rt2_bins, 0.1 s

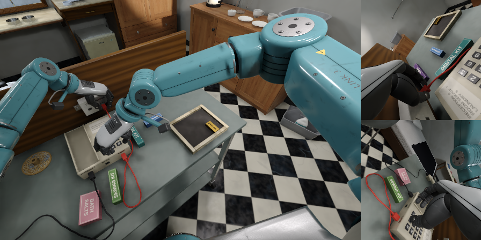R 421 96 139, 29 11 -95, -36 93 0, 29, tips 15 25 124, 24 69 125, 7 69 125. L 648 157 98, 15 3 -99, -28 96 -1, 11, tips 15 -33 124, 23 -60 125, 6 -59 125. Base. Camera 128 -20 554, 62 -16 -77, -26 -97 0

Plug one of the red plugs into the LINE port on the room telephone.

0 128 128 128 128 128 128 177 128 128 128 128 128 128 128 128 128 129 128 128 128 128 128 255 128 128 128 128 128 128 128 128 128 128 128 128
